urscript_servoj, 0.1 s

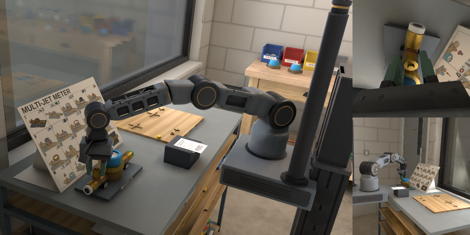R joints -42 69 39 0 72 -72, 530 429 87, 0 0 -100, 91 42 0, 32. Torso joints 523. Base. Camera -25 1240 694, 32 -87 -38, -92 -39 10
servoj([-0.7402, 1.2106, 0.6720, -0.0028, 1.2586, -1.2587])
rq_move(167)
set_torso([0.523])
set_base([0.000, 0.000, 0.0000])

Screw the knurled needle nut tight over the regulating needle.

servoj([-0.7402, 1.2095, 0.6746, -0.0022, 1.2560, -1.7302])
set_base([0.000, 0.000, -0.0001])
